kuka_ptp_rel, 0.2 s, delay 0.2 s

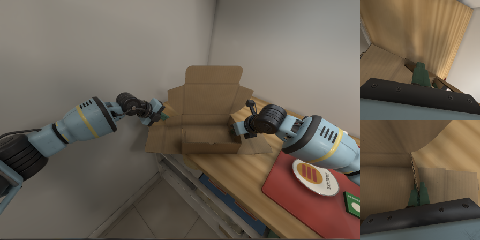R joints 76 50 -60 106 50 -70 35, 576 -253 28, 50 13 -85, 27 -96 1, 2. L joints 91 31 -74 82 -101 46 -105, 636 62 53, 38 -60 -71, 35 -62 71, 0. Torso joints 431. Base. Head 0 45. Camera 179 0 494, 71 0 -71, 0 -100 0

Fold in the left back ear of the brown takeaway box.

R: PTP_REL {A1 -0.14, A2 -0.08, A3 -0.10, A4 -0.15, A5 -0.09, A6 0.12, A7 0.00}
R: GRIP(0.4)
L: PTP_REL {A1 4.65, A2 -4.21, A3 -5.72, A4 3.16, A5 -7.30, A6 7.71, A7 2.46}
SET_torso({t1 1.0})
